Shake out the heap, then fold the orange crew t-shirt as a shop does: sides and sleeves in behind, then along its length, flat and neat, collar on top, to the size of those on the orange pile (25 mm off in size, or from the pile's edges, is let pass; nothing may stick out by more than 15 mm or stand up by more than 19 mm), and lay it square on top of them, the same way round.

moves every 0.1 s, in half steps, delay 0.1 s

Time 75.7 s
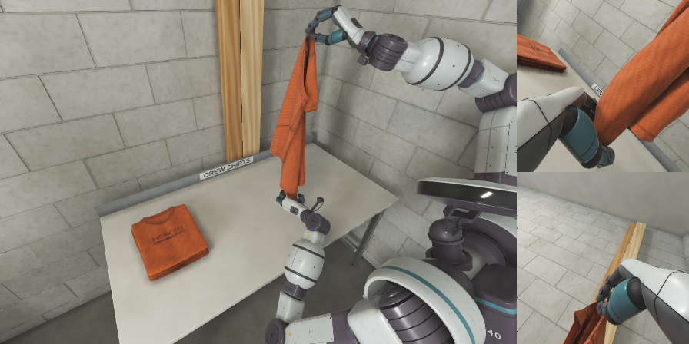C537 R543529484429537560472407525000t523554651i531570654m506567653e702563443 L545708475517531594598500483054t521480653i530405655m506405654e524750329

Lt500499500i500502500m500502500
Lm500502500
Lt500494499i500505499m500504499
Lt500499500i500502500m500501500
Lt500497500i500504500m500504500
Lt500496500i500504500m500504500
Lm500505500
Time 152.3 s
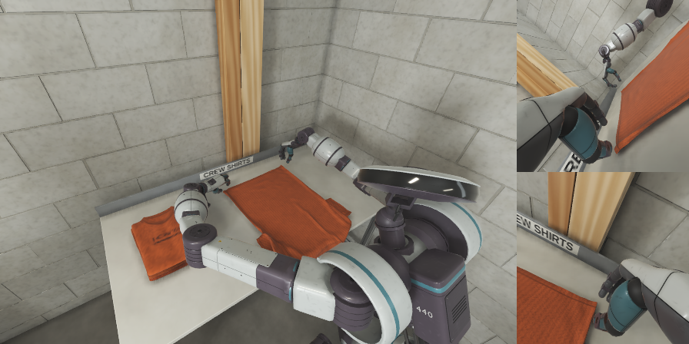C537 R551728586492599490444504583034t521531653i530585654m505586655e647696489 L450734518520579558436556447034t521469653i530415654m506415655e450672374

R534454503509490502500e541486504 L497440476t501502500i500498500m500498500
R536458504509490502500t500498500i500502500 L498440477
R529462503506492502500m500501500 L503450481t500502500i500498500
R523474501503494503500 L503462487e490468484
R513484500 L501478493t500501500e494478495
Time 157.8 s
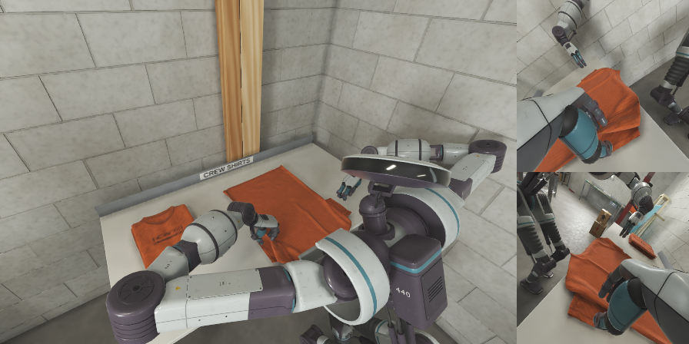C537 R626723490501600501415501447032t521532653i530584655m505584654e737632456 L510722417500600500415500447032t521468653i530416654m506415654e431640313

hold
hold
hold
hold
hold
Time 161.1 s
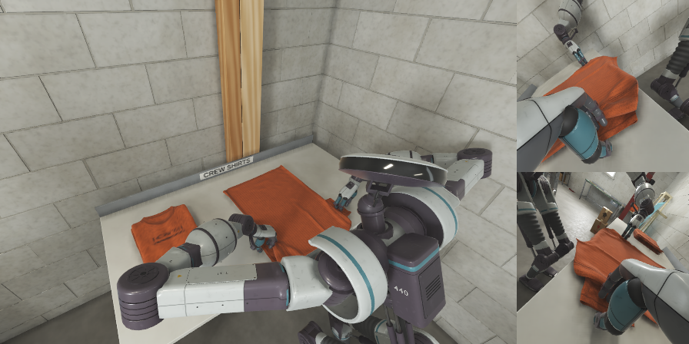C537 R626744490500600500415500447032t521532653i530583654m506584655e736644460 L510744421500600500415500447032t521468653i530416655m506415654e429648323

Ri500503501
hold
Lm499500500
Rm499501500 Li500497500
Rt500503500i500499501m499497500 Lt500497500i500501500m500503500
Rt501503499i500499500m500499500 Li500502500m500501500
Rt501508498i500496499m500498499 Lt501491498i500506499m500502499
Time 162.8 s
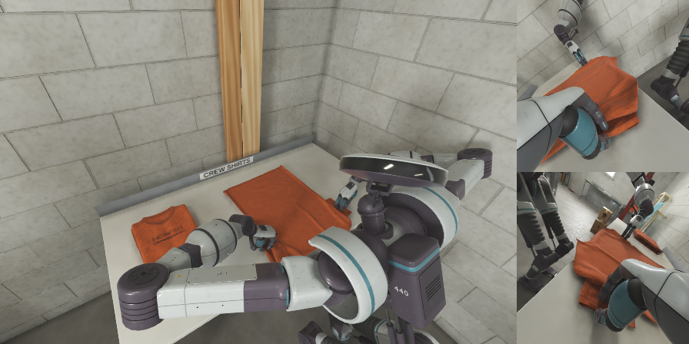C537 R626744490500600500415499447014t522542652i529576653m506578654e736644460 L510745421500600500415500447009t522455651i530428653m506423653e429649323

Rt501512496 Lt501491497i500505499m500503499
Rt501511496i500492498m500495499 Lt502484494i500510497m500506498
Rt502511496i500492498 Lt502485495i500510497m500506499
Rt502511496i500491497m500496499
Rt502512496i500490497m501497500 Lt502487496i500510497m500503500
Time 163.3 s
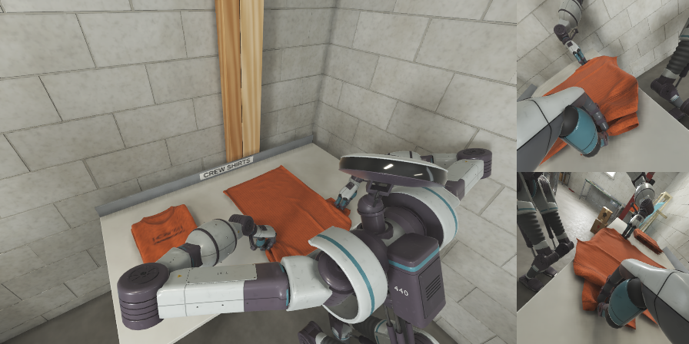C537 R626745490500600500415500447000t522553649i530570652m506571652e736645460 L510745421500600500415500447000t522450650i530431652m506430652e429649323

Lt502486495i499511497
R500506500t502513496i500489497m500498500 Lt501485494i499512496m501503499
Rt502513495i499488496m500497499 Lt502484494
Rt503513495 Lt502484494i500512495m500503499
Ri499490496m500496499
Rt503511496 Lt502484494i500513496
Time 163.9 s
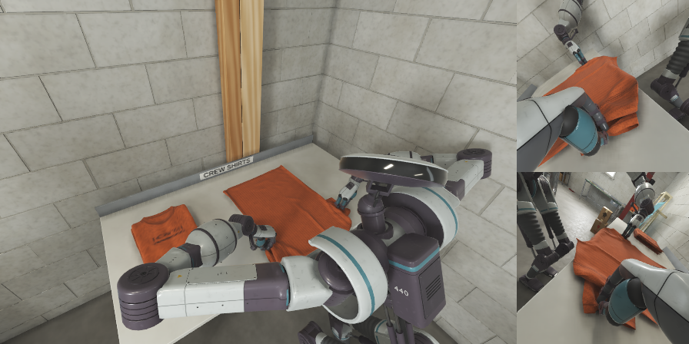C537 R626745490500600500415500447000t521556649i529567652m506568652e736645460 L510745421500600500415500447000t522449651i530431653m506433652e429649323

hold
Rt503512495i500489496 Lt502483494
Li499513495m500503500
Rt503513495m500496499 Lt503483494
Li499514495
Ri499489496 Lt503483493m501504498
hold
Ri499488496m501496498 Lt504482493i499514494
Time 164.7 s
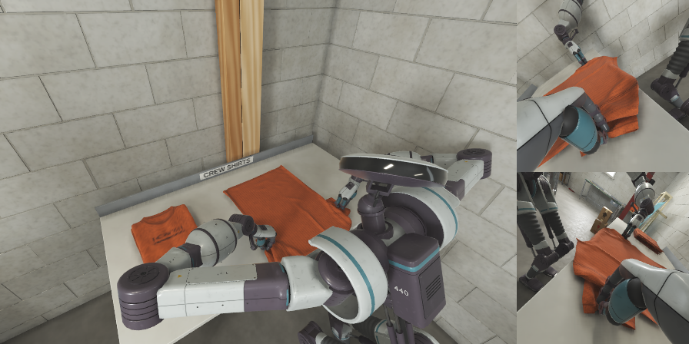C537 R626745490500600500415500447000t520556650i530567653m506567653e736645460 L510745421500600500415500447000t520448651i530433654m506433653e429649323

Lm500505498
Rt504514494
Ri500488495m500496498
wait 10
R502506501
R502500501 L496500502
R503492503 L494492500
R503486505 L493486499
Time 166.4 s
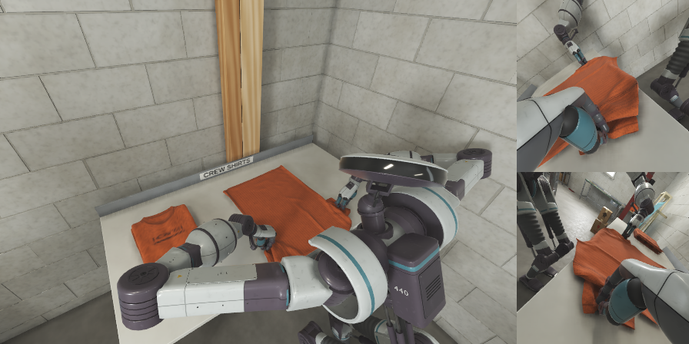C537 R626744490500600500415500447000t520556650i531566653m506566652e736645460 L510744421500600500415500447000t520447651i529434654m506433653e429649323

R505480507 L493480499
R507482511 L491482498
R508488515 L488488498
R510492519 L483492499
R513494522 L480494499
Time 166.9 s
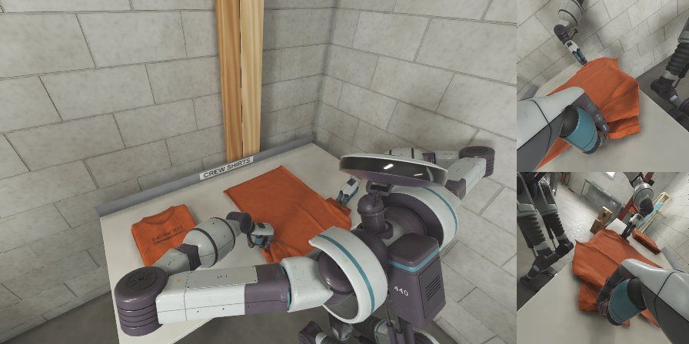C537 R628740493500600500415500447000t520556649i531566653m506564651e736642459 L507741421500600500415500447000t520447651i529434654m506433653e429648320

R516494524t501493504i499501501m500502503 L479494498
R516496524t501495504i499499501m500500503 L480496496
R514498520i499497501 L481498497
R513502516t502505498i500495498m500498499 L486500498e501494493
Rt502516494i500488495m500494497
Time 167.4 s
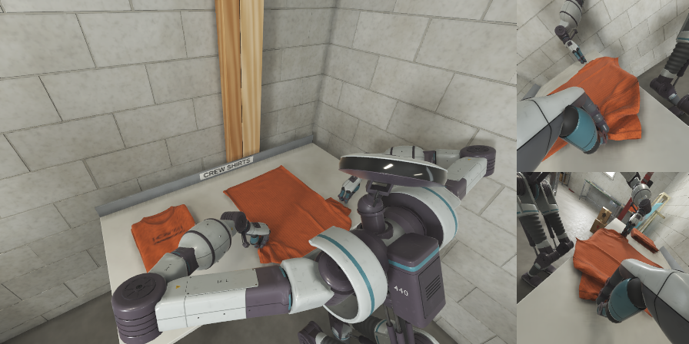C537 R632739499500600500415500447000t521551653i530566655m506565654e736641459 L502739421500600500415500447000t520447651i529434654m506433653e430648315

Rt503517494 L497500500
R500500500t502508498i499493498m500498500
Rt501500500i499498500m500501501 L500500500
hold
Ri500498499
Rt501502499
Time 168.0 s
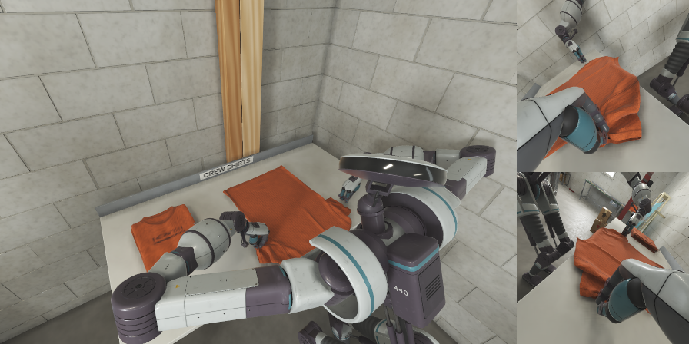C537 R633739499500600500415500447000t520551653i530565655m506563654e736641459 L501739421500600500415500447000t520447651i529434654m506433653e430647315

R498498499500502500500t501502499i500499499
R497492495500508500500t500499500i500501500m500502500
R496488492499516502500t500496500i500503500m500505500
R496484489499522502500t500491500i500507500m500508500
R495484488500528503500t501495500i500504500m500504500
R492484485500530503500t501495501i500505501m500505501
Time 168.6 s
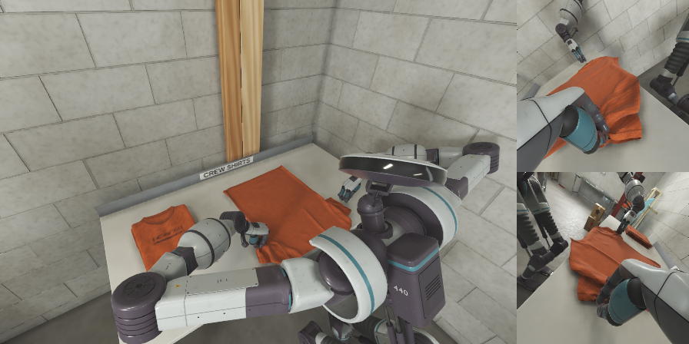C537 R632737498500600499410499456001t520547652i530569654m506568654e736635457 L501739421500600500415500447000t520447651i529434654m506433653e430647315

R492488485500532503500t501497500i500503500
R492492485499532502500t500494501i500505500m500507501
R493496486500532503500t500498501i500502500m500503500
R493500486500532503500t500496500i500504500m500505499
R495502485500532503500t500498500i500502500m500502500
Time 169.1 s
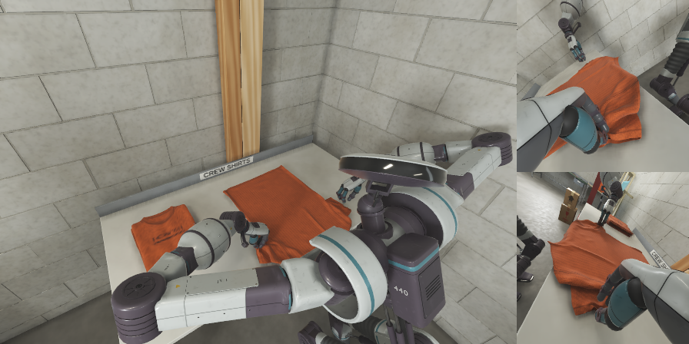C537 R630734494499600499401498483016t521540653i530576655m506576655e736621453 L501739421500600500415500447000t520447651i529434654m506433653e430647315

R495506485500532503500t500495500i500505500m500505500
R496508486502530504500t500498500i500501500m500501500
R496510486502528504500t500496500i500504500m500504500
R495512488500524503500t500499500i500502500m500501500
R496512492499518502500t500496500i500505500m500504500
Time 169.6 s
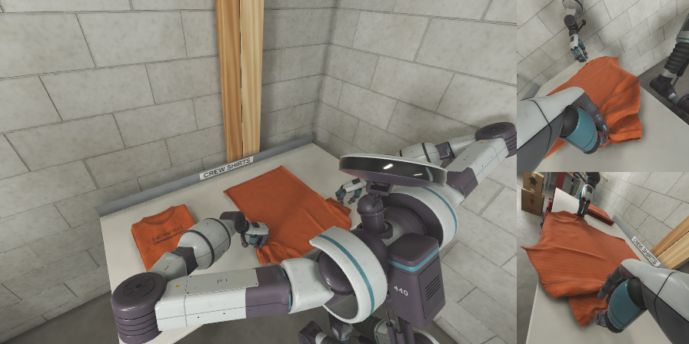C537 R628736491496600501401496511024t521536653i530580655m506580654e733610451 L501739421500600500415500447000t520447651i529434654m506433653e430647315

R497508495500512503500t501495500i500505500m500505500
hold
Rt500497500
R500500500500500500500
R500500500
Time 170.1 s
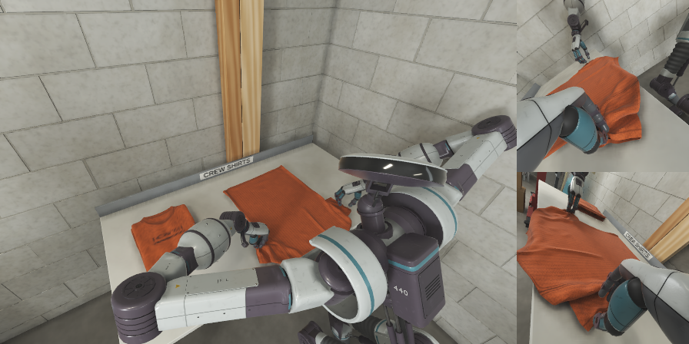C537 R628738490495600501402495521036t521530653i530586655m506586655e729605453 L501739421500600500415500447000t520447651i529434654m506433653e430647315

hold
hold
hold
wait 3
R500504500
R500510500
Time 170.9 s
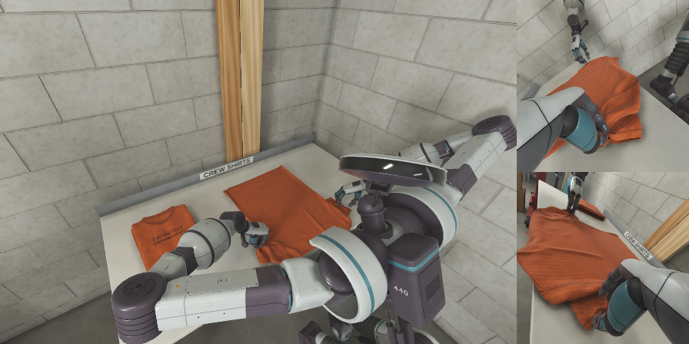C537 R628738490495600501402495521036t521529653i530586655m506587655e729605453 L501739421500600500415500447000t520447651i529434654m506433653e430647315

R498514499
R498516499
R498518499
R497520500
R497520497
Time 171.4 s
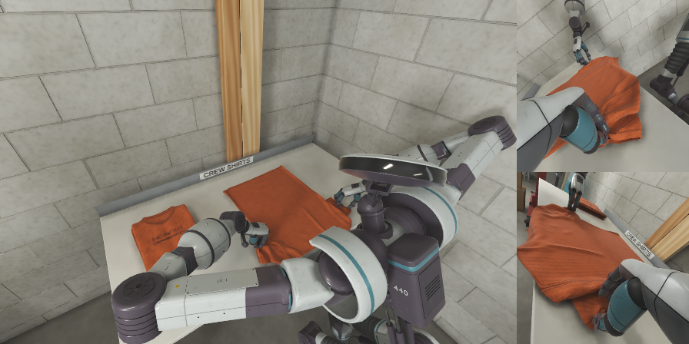C537 R627742489495600501402495521036t521529653i530586655m506587655e728607456 L501739421500600500415500447000t520447651i529434654m506433653e430647315

R498518499501500498500
R498512499
R500512500
R500512500
Rt501500500
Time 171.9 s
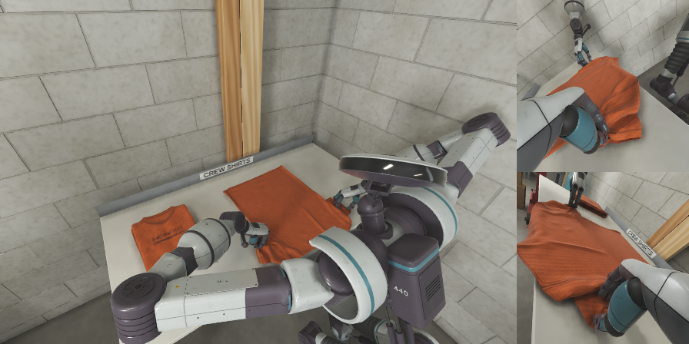C537 R627744489497600501402497521037t520529653i530586655m506587655e724606460 L501739420500600500415500447000t520447651i529434654m506433653e430647315

hold
hold
Rt501501501i500498500m500498500
Rt501500500i499499500m500499500
Rt501507499i499495499m500497499
Rt502514498i500491498m500495499
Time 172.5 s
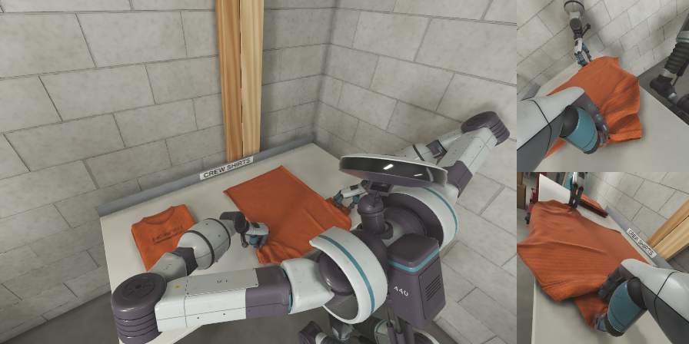C537 R627744489497600501402497521035t521530653i530585655m506585655e723605461 L501739420500600500415500447000t520447651i529434654m506433653e430647315

Rt502519496i500488497m500494498
Rt502520495i500488497m501493498
Rt502514495i500490497m501493498
Rt501509497i500492498m500494499
hold
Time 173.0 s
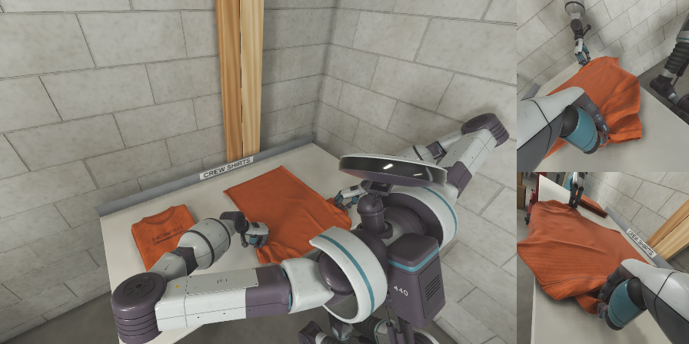C537 R627745489496600501402496521001t523552648i530571651m506575652e724606460 L501739421500600500415500447000t520447651i529434654m506433653e430648315

Ri500493499m500497500
Rt501505499i500494499
Rt500504500i500495499
Rt501506499i499494498m500497500
Rt501507498i499493498
Rt501510497i500491497m500496499
Rt501512496i500489497m500496499
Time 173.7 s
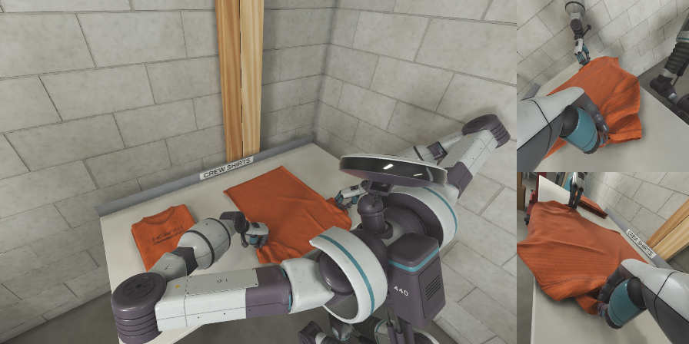C537 R627745489496600501402496521000t522552649i529570653m506571652e725607460 L501739420500600500415500447000t520447651i529434654m506433653e430647315

Rm500496499
Rt501513495i499488496m500496499
Rm500496499
Rt502514495i500488496m500496499
hold
Ri500487495m500496498
Rt501516494m500496498
hold
Ri499487495
hold
R503504500m501496499 L499500502500502500500
R502496501 L499500502500506500500
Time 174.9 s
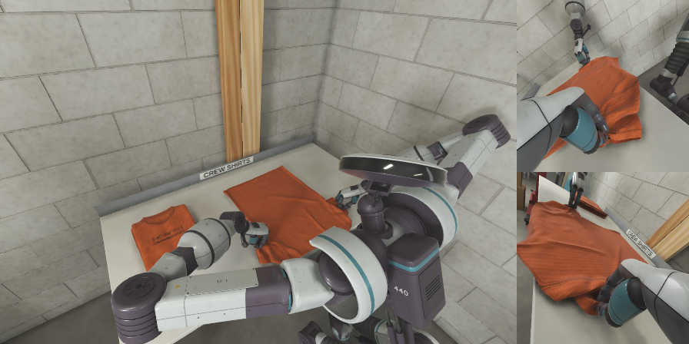C537 R627745489496600501402496521000t522552650i530569653m506568652e725607460 L501739420500600500415500447000t520447651i529434654m506433653e430647315

R503488503i499486495 L497500503500508500500
R503480505m500496498 L495500503500512500500
R502478507500498500500t502516494 L493498505500516500500
R501484508498492499500m500496498e517512486 L493498505500516500500
R504492511500484497500i500486494e523530488 L495500506498514499500
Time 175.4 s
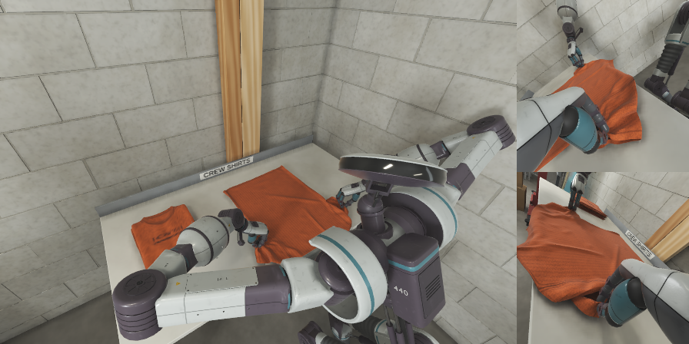C537 R627741490496600501402496520000t522552651i529569654m506567653e727606456 L500739421500600501410500456000t520447651i529434654m506433653e429648317

R504496514500480497500t502517493i500485494m500495498e527540489 L494502508498512499500
R505496515500478497500e526544491 L492500506499512502500
R504498517500478497500e522542495 L492500506499512502500
R504498517501478498500m501496498e517540499 L492500506500514500500
R504498520500478497500e509536505 L492500506500512500500
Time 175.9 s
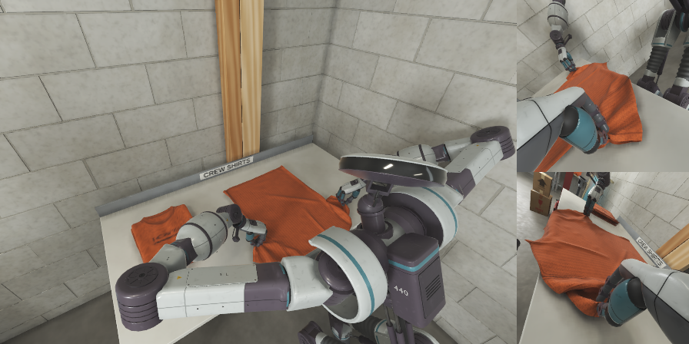C537 R628740494498600501400498501000t522552651i531568654m505566653e733616454 L498739423500600500406500467000t520447651i529434654m506433653e429647322

R505498522500478497500 L492500504500512500500
R506498524500478497500 L492500504500512500500
R506498524500480497500 L490500505500512500500
R505500522500482497500 L493502505499512502500
R504500520500484497500 L493502505499510502500
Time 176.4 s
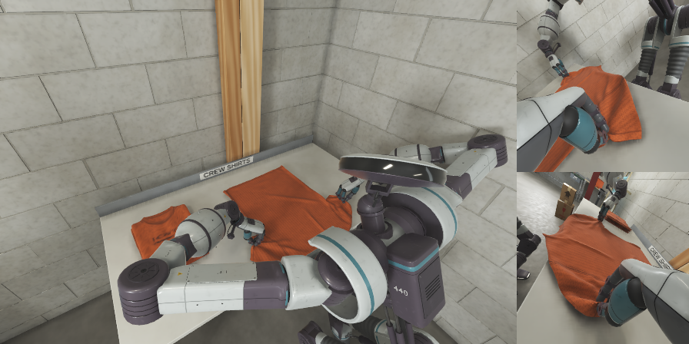C537 R630739499499600500402499482000t523552651i531568654m506566653e736626455 L496739424500600500403500478000t520447651i529434654m506433653e428648325

R504502517498486499500 L495500503500508500500
R502500513500490500500 L496500502500506500500
hold
hold
hold
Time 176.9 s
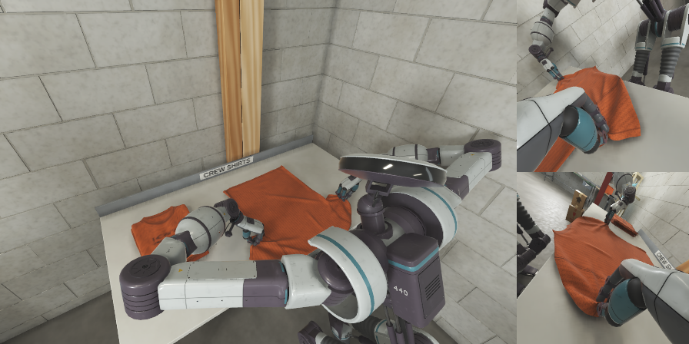C537 R631739502500600500404500473000t522552651i531568654m506566653e736632457 L495739425500600500401500483000t520447651i529434654m506433653e428648328

hold
R502500501
hold
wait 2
R500504500 L500504500
R500508500 L498510499
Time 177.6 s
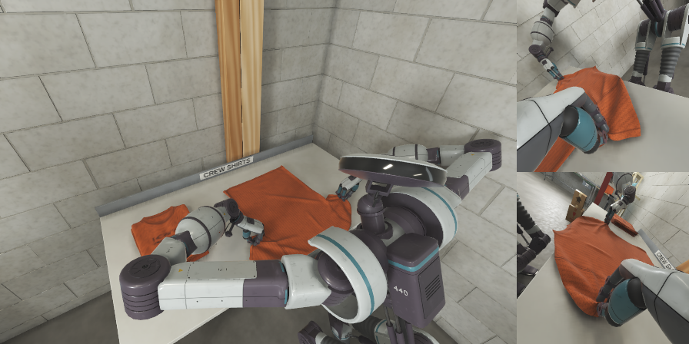C537 R631739502500600500404500473000t522552651i531568654m506566653e736632457 L495739425500600500401500483000t520447651i529434654m506433653e428648328

R500512500 L497514500
R500512500 L497514500
R500512500 L498514499e499496502
R500508500 L498512499
R500504500
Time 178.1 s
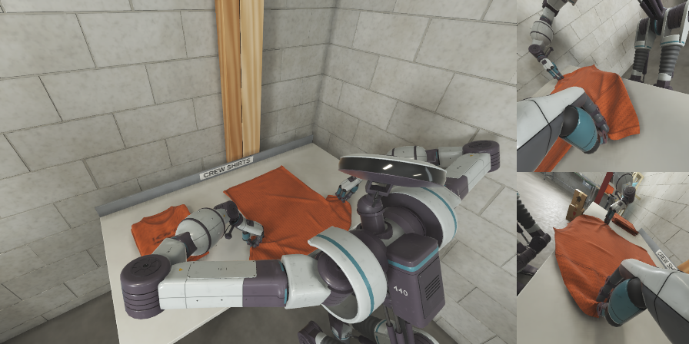C537 R631742502500600500404500473000t522552651i531568654m506566653e736634458 L495743424500600500401500483000t520447651i529434654m506433653e428648328

L500502500
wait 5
Lt503492496i501506497m500500499
Lt502508501i501493500m500490501
Lt501520502i501484501m500486501
Lt501522503i500482502m500485502
Lt500514502i500489501
